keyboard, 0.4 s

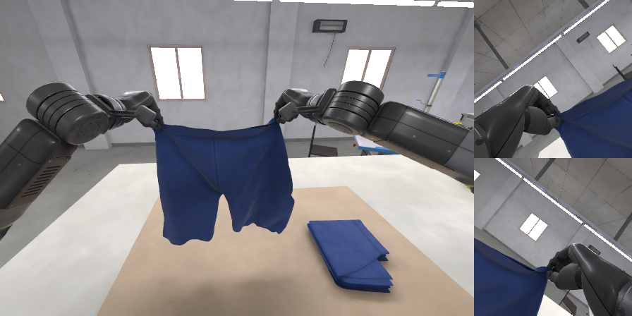R 126 117 510, -18 71 68, -17 -71 69, 0, tips 18 47 123, 23 61 126, 6 43 124, -12 47 122, -28 49 109. L -220 121 485, 7 71 70, -6 70 -71, 0, tips 16 -38 125, 22 -51 126, 3 -46 125, -12 -47 122, -28 -49 109. Base. Head -4 25. Camera 715, 0 43 91, 100 0 0

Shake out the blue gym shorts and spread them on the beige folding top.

-
